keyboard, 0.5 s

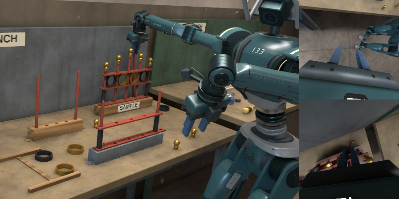R -34 405 2196, -9 94 32, 77 -14 63, 11. L 165 377 1025, -12 89 44, 84 -14 52, 44. Base. Camera 700, 3 29 96, 99 -12 0

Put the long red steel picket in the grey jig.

R> d15 w13 e1 x11
